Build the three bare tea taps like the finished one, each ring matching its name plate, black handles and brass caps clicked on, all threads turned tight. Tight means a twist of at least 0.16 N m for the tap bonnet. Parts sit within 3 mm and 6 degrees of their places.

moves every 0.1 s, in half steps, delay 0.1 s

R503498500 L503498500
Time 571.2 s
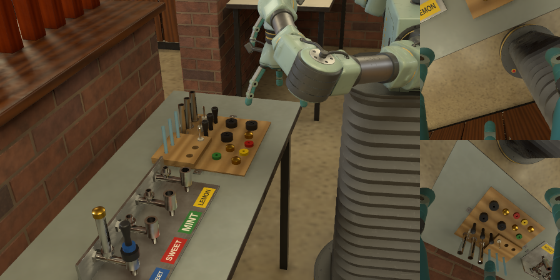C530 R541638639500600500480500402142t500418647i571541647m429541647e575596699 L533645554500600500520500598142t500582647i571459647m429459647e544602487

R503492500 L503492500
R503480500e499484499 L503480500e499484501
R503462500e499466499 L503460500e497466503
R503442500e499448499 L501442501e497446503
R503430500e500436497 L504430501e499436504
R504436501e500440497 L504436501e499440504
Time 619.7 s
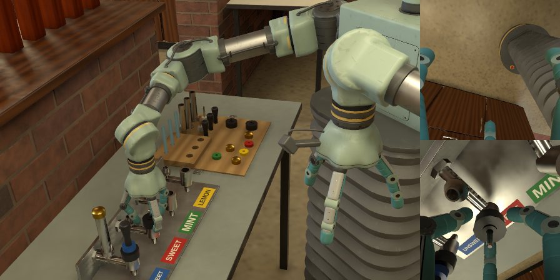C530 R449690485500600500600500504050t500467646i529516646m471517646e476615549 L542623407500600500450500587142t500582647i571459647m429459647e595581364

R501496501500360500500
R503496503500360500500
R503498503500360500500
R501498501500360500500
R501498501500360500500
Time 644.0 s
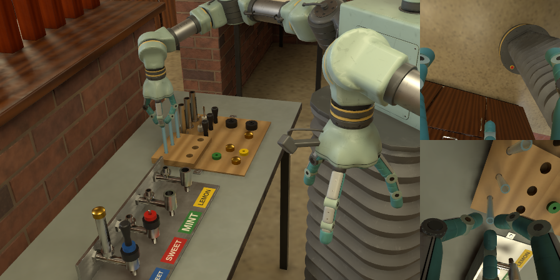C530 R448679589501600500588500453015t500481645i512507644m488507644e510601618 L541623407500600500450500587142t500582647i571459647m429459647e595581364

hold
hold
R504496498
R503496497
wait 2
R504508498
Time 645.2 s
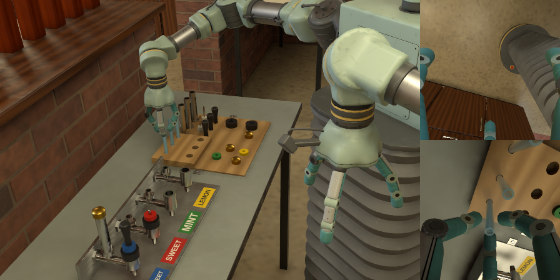C530 R449688589501600500588500453024t500479647i517510647m483510647e509603617 L542623407500600500450500587142t500582647i571459647m429459647e595581364

R503562500
R504542498
R504520498
hold
hold
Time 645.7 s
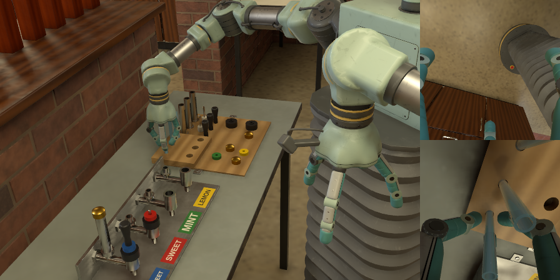C530 R449699589501600500588500453024t500479647i517510647m483510647e507608614 L541623407500600500450500587142t500582647i571459647m429459647e595581364

hold
Rt500505500i496498500m504498500
Rt500506500i495498500m505497500
Rt500506500i495497500
Rt500506500i495497500m505497500
Rt500506500i495497500m505497500
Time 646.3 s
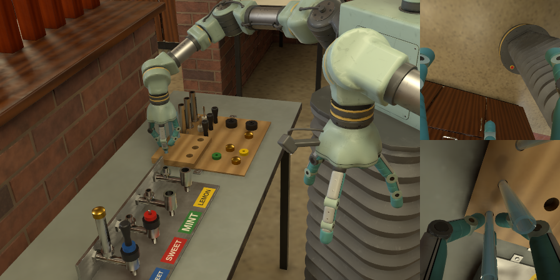C530 R449699589500600500588500453015t500485647i514508647m487508647e507608614 L541623407500600500450500587142t500582647i571459647m429459647e595581364

Rt500506500i495497500m505497500
Rt500502499i498499499m502499499
Rt500505497i494496496m506496496
Rt500508495i489494493m511494493
Rt500511494i486492491m514492491
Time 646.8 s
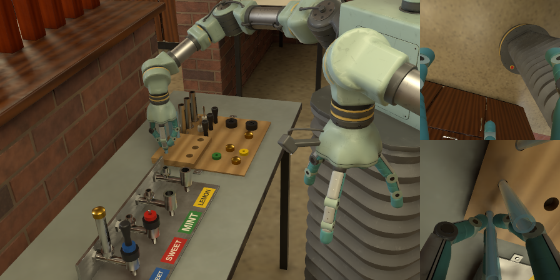C530 R449699589500600500588500453009t500488647i511506647m489506647e507608614 L542623407500600500450500587142t500582647i571459647m429459647e595581364

R503494500i487493492m513492492
R503476500
R501454499
R501426496499500501500
R500410486
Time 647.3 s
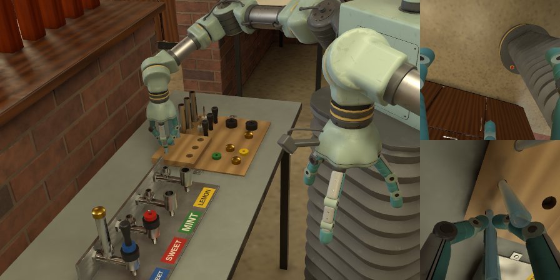C530 R449696589501600500588500453007t500489646i510506646m490506647e507607615 L541623407500600500450500587142t500582647i571459647m429459647e595581364

R496408455496500502500
R492418421496500502500
R487428394494500503500
R484434386494500503500
R484442383493500502500e451504456
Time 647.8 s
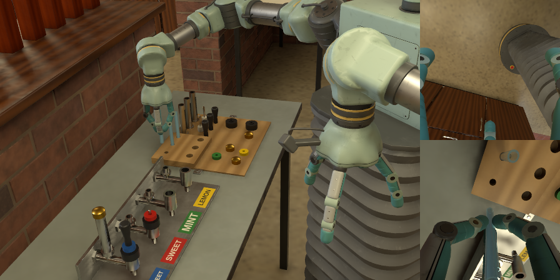C530 R447679578499600498588500453007t500489646i510506646m490506647e507604615 L542623407500600500450500587142t500582647i571459647m429459647e595581364

R484454380493500502500e448510448
R485468376493500502500e443510441
R485480370492500503500e444518437
R485490370492500503500e443520429
R484492369492500503500e444526422
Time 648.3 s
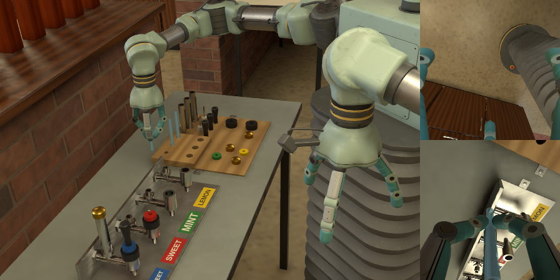C530 R444671552498600493588499453007t500489646i510506646m490506647e497606604 L541623407500600500450500587142t500582647i571459647m429459647e595581364

R482494370492500503500
R484496369492500503500
R485500370492500503500
R484500369493500504500
R482502370493500504500
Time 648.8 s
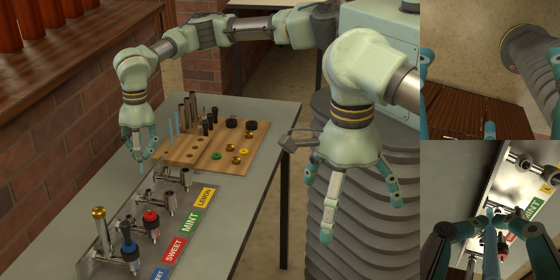C530 R440670524496599487588497453007t500489646i510506646m490506647e486611587 L541623407500600500450500587142t500582647i571459647m429459647e595581364

R484502372493500504500
R485504382492500503500
R487506397492500503500
R492516429
R497524459
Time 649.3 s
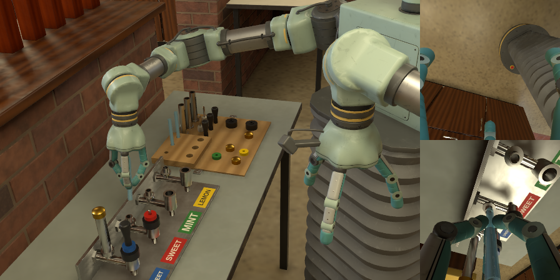C530 R436672497494598482589497454007t500489646i510506646m490506647e479614567 L542623407500600500450500587142t500582647i571459647m429459647e595581364

R501522484
R501510496499500501500
R501500501
hold
hold
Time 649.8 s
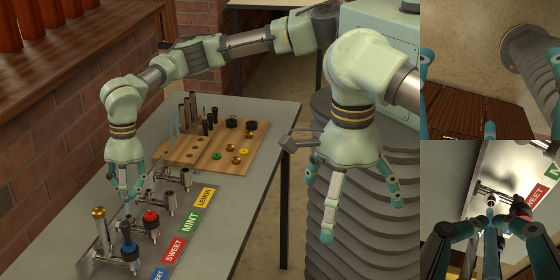C530 R435675492493598480589497454007t500489646i510506646m490506647e479617563 L542623407500600500450500587142t500582647i571459647m429459647e595581364

hold
hold
R503498503
hold
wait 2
R501506501501500499500
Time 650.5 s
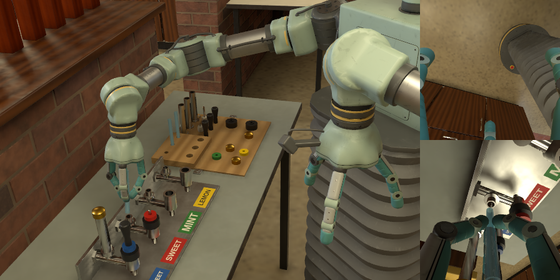C530 R436675492493598480589497454007t500489646i510506646m490506647e479617563 L542623407500600500450500587142t500582647i571459647m429459647e595581364

R500516500500500497500
R501520499
R503514500
R503508500
R503504503500500500500
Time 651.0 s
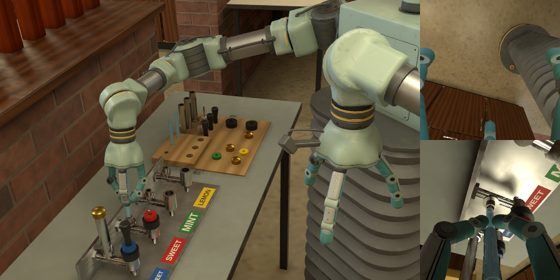C530 R435679492495598480588495454007t500489646i510506646m490506647e479619562 L542623407500600500450500587142t500582647i571459647m429459647e595581364

R503502506
R504500507501500499500
R503500503511500497500
R500500494521500492500
R497500483529500489500
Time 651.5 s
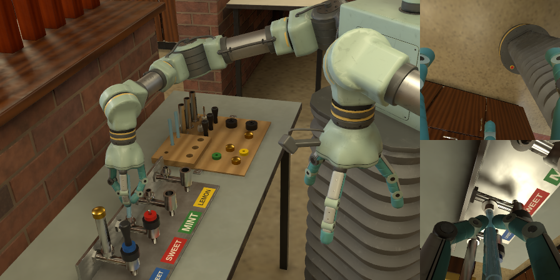C530 R436680493496598483588496453007t500489646i510506646m490506647e479619562 L542623407500600500450500587142t500582647i571459647m429459647e595581364

R495502482532500489500
R500506486524500492500
R501512493
R503514500
R502514504
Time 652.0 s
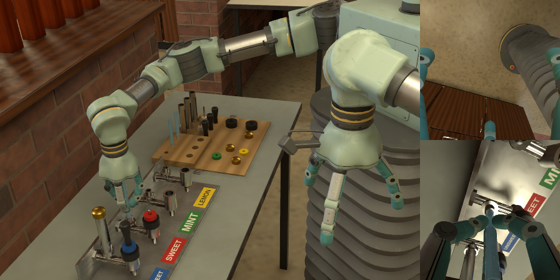C530 R435682490502600500588499453007t500489646i510506646m490506647e476615547 L542623407500600500450500587142t500582647i571459647m429459647e595581364

hold
hold
R503500500
hold
hold
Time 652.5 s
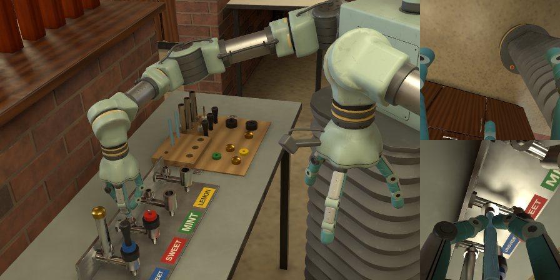C530 R435683490501600500588499453006t500489646i510506646m490506646e477616547 L542623407500600500450500587142t500582647i571459647m429459647e595581364

Rt500507497i491495495m509494495
R503498503t500502499i497498499m503498499
R503496503t500499500i501500500m499500500
R501492501t500498500i502501500m498501500
R503476500t500497500i503502500m497502500
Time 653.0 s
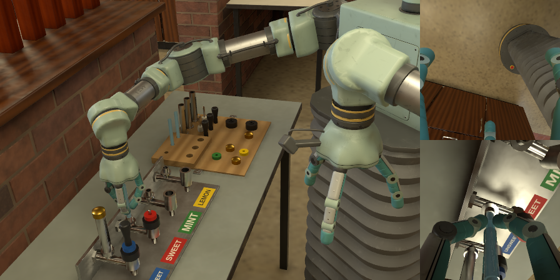C530 R435683490501600500588499453009t500488647i511506647m489506647e476616547 L542623407500600500450500587142t500582647i571459647m429459647e595581364

R503454500t500496500i503502500m496502500
R504424504t500488500i510506500m490506500
R506402514t500488500m490505500
R511394535500498500500
R516402559500494500500m496502500
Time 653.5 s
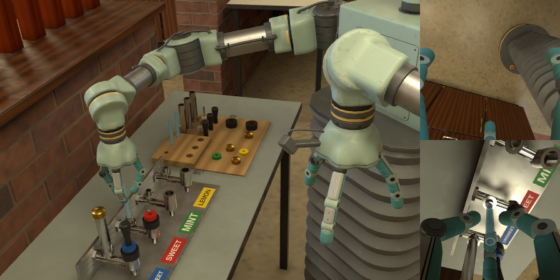C530 R435670491501600500588499453031t500476647i520511647m480512647e475610549 L542623407500600500450500587142t500582647i571459647m429459647e595581364

R524430591500492500500
R530460614500492500500
R533484628501492499500
R532494632501490499500
R532496632500490497500
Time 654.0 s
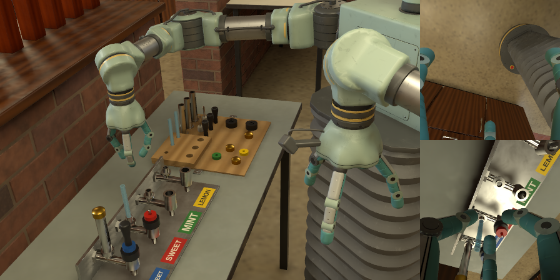C530 R440659512501600500591499458036t500474647i522513647m478513647e478601569 L542623407500600500450500587142t500582647i571459647m429459647e595581364

R533496631499490499500
R535496629500490500500
R535498629500490500500
R533500631500490500500
R533502631500490500500
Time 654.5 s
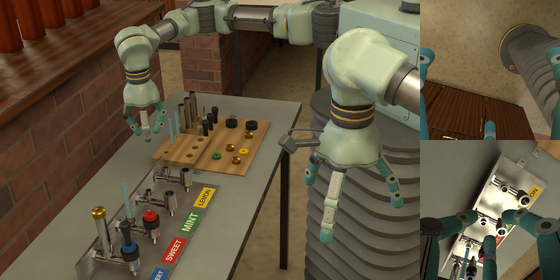C530 R446659540501600500594499465036t500474647i522513647m478513647e488600593 L542623407500600500450500587142t500582647i571459647m429459647e595581364

R533502631500490500500
R535502629501490501500
R535504629500490500500
R535506629500490500500
R535506629500490500500
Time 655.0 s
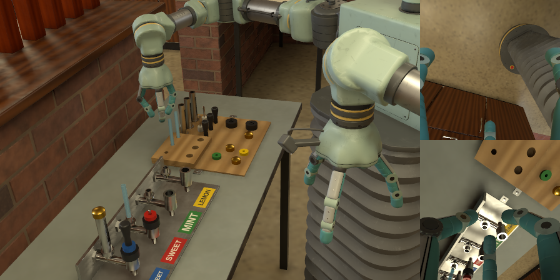C530 R452660568501600499596499472036t500474647i522513647m478513647e504599612 L542623407500600500450500587142t500582647i571459647m429459647e595581364

R532506629501492501500
R533508628501492501500
R533510628501490501500
R535512629500490500500
R535512629500490500500
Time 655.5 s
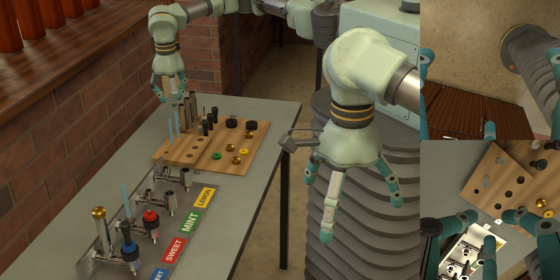C530 R458663596500600500598500479036t500474647i522513647m478513647e520596625 L542623407500600500450500587142t500582647i571459647m429459647e595581364

R535514629500490500500
R533514628501490501500e549494521
R533516628501490501500e542502517
R533516628501492501500e534504513
R533518628500492500500
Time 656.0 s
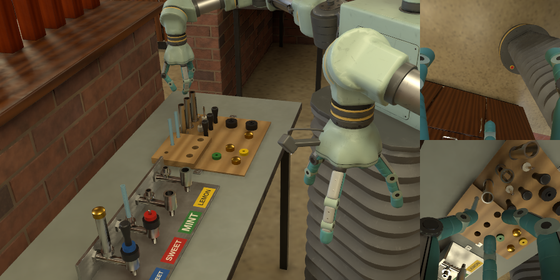C530 R464666624500600500599500486036t500474647i522513647m478513647e532594630 L542623407500600500450500587142t500582647i571459647m429459647e595581364

R532520624501492501500
R528530604501492501500
R522538579501494501500
R513544545
R506544520
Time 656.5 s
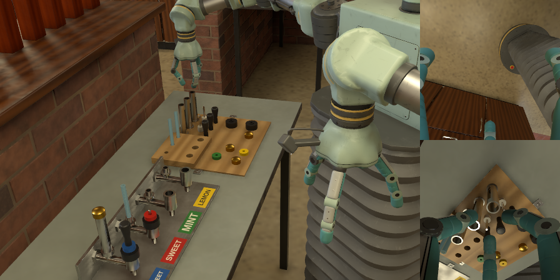C530 R469673647500600499600500491036t500474647i522513647m478513647e536594632 L542623407500600500450500587142t500582647i571459647m429459647e595581364

R504532504
hold
hold
hold
hold
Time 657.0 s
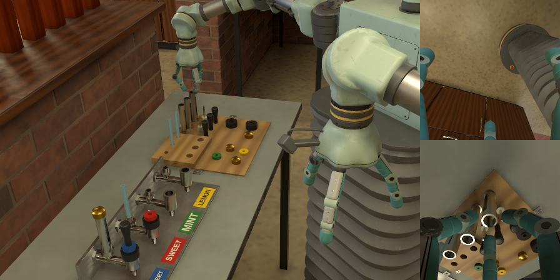C530 R470679648500600500600500492036t500474647i522513647m478513647e534596631 L541623407500600500450500587142t500582647i571459647m429459647e595581364

hold
hold
R501496496500498500500
hold
hold
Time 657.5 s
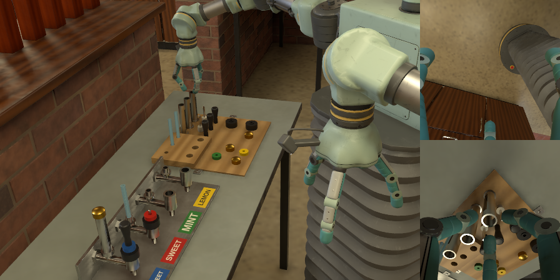C530 R470679648500600500600500492036t500474647i522513647m478513647e534596631 L541623407500600500450500587142t500582647i571459647m429459647e595581364

hold
hold
hold
R503508500
R503524500
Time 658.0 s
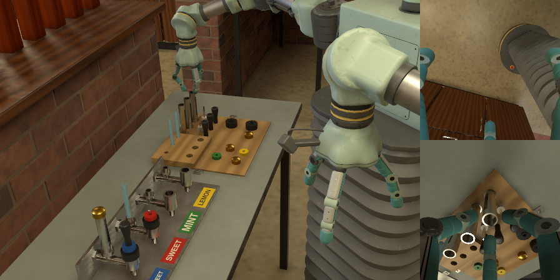C530 R470679648500600500600500492036t500474647i522513647m478513647e534596631 L542623407500600500450500587142t500582647i571459647m429459647e595581364

R504548498
R504570498
R503584497
R501586499
R501568499
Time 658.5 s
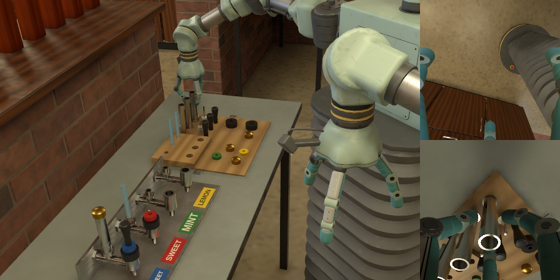C530 R470692647500600500600500492036t500474647i522513647m478513647e530598629 L542623407500600500450500587142t500582647i571459647m429459647e595581364

R503544500
R503520500
hold
hold
hold
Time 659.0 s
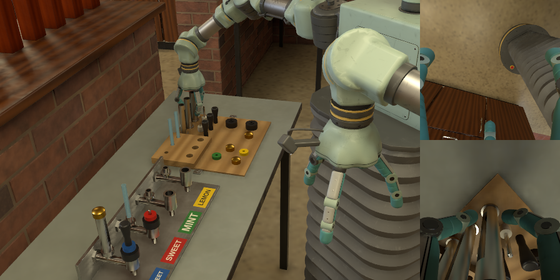C530 R470700648500600500600500492036t500474647i522513647m478513647e524600626 L542623407500600500450500587142t500582647i571459647m429459647e595581364

hold
hold
hold
hold
hold
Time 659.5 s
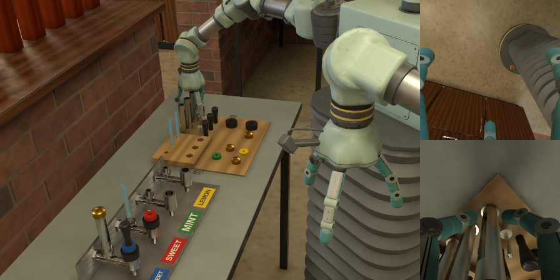C530 R469700648500600500600500492036t500474647i522513647m478513647e523600626 L541623407500600500450500587142t500582647i571459647m429459647e595581364

Rt500502500i499499500m501500500
Rt500506500i495497500m505497500
hold
Rt500506500i495497500m505497500
Rt500506500i495497500m505497500
Rt500506500i495497500m505497500
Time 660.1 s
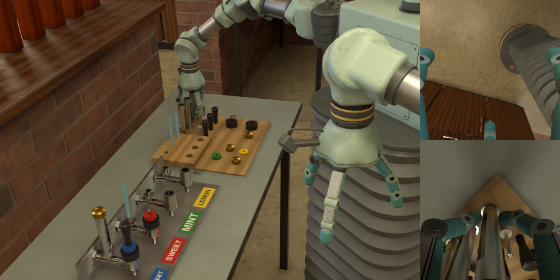C530 R469700648500600500600500492025t500480647i518510647m482510647e523600626 L542623407500600500450500587142t500582647i571459647m429459647e595581364

Rt500506500i495497500m505497500
Rt500502499i497499499m502499499
Rt500510494i486492492m514492492
R503498500t500519489i476486484m524486484
Rt500524486i471483478m529483478
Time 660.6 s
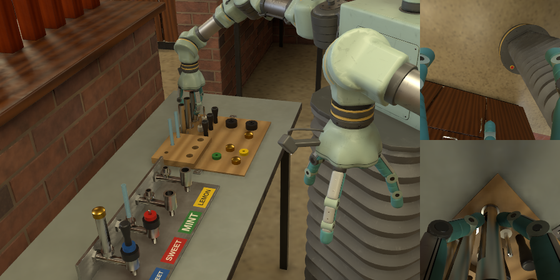C530 R470700648500600500600500492018t500484647i515509647m485509647e524600626 L542623407500600500450500587142t500582647i571459647m429459647e595581364

R503484500m528484479
R503464497t500522487
R503434497
R504408498
R503386494
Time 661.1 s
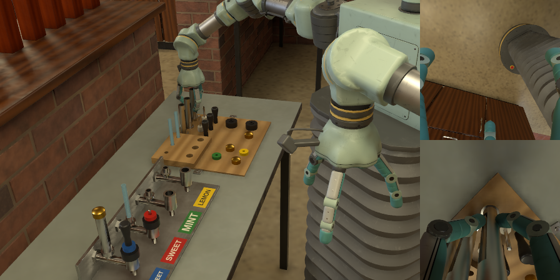C530 R469696647500600500600500492016t500485646i514508646m486508646e526599628 L541623407500600500450500587142t500582647i571459647m429459647e595581364

R500374483e546478519
R493378461
R487392435
R480416410
R476436389
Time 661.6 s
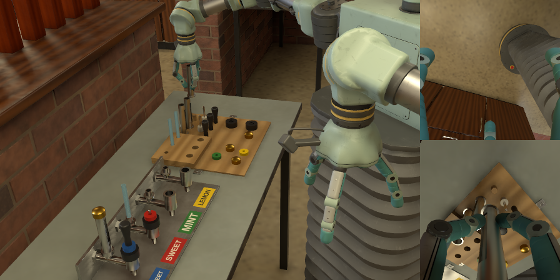C530 R468672642500600500600500492016t500485646i514508646m486508646e536594632 L542623407500600500450500587142t500582647i571459647m429459647e595581364

R474452376
R472460372
R472462372
R472464372
R472464372
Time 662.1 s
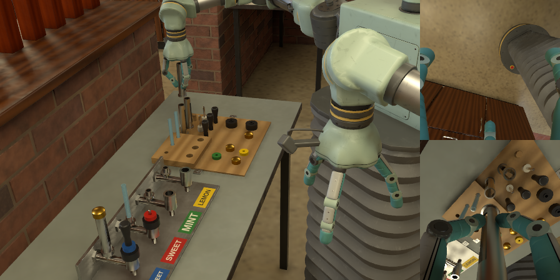C530 R463661617500600500600500492016t500485646i514508646m486508646e532592630 L541623407500600500450500587142t500582647i571459647m429459647e595581364

R474466371
R472466369
R472468369
R472468369i473482480m528485480
R474470371
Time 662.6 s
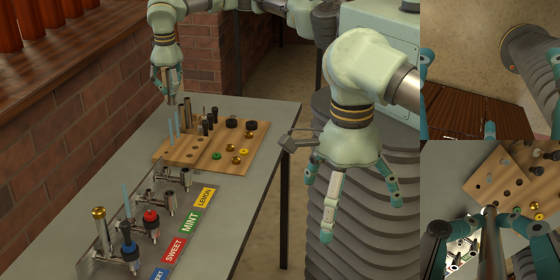C530 R457655590500600500600500492016t500485646i514508646m486508646e519595624 L541623407500600500450500587142t500582647i571459647m429459647e595581364

R474470371
R474472371e412508428 Le496500502
R472474369
R472474369
R472476369i472483479m527484480
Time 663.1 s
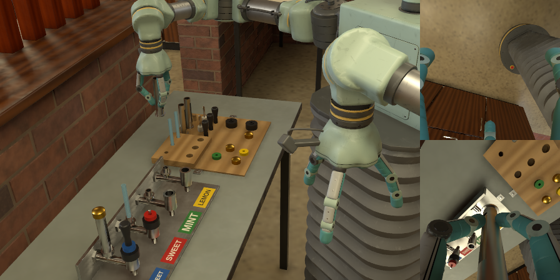C530 R451649562500600500600500492016t500485646i515508646m486508646e502598610 L541623407500600500450500587142t500582647i571459647m429459647e595581364

R472478369
R472480369
R472480369
R472482369
R472482369
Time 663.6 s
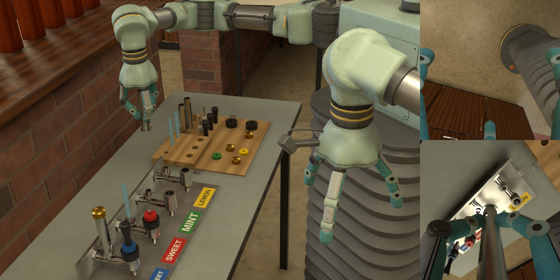C530 R444645534500600500600500492016t500485646i514508646m486508646e486598590 L541623407500600500450500587142t500582647i571459647m429459647e595581364

R472486369
R474486368
R472488366
R472488369
R477506393
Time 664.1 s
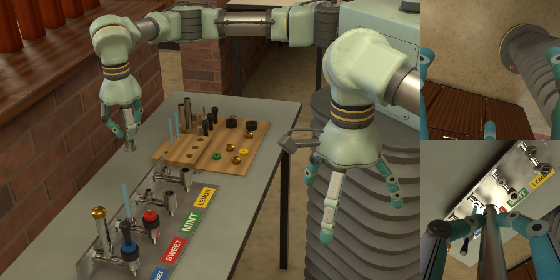C530 R438643506500600500600500492016t500485646i514508646m486508646e476596564 L542623407500600500450500587142t500582647i571459647m429459647e595581364

R487532427
R495554465
R500560489
R501546501
hold
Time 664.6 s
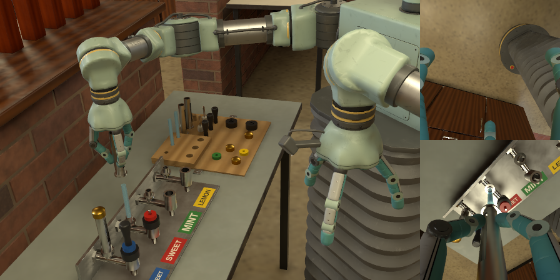C530 R435650490500600500600500492016t500485646i514508646m486508646e475599548 L542623407500600500450500587142t500582647i571459647m429459647e595581364

R501506501
hold
hold
hold
hold
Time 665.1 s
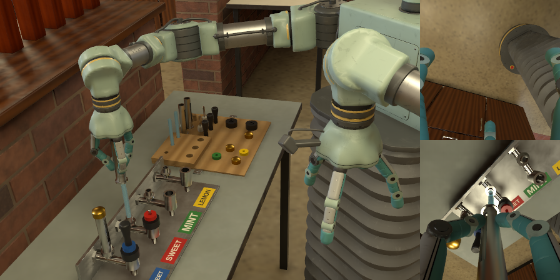C530 R435653490500600500600500492016t500485646i514508646m486508646e475601548 L542623407500600500450500587142t500582647i571459647m429459647e595581364

hold
R503498506
hold
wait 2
Rt500521488i471484479m527483480
R504498501501500499500
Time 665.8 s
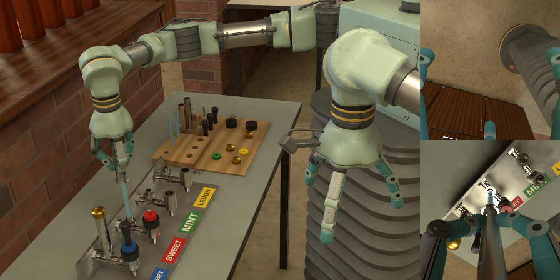C530 R435653490500600500600500492016t500485646i514508646m486508646e475602549 L542623407500600500450500587142t500582647i571459647m429459647e595581364

R503500500
R503508500
R503516500
R504520501
R503520503
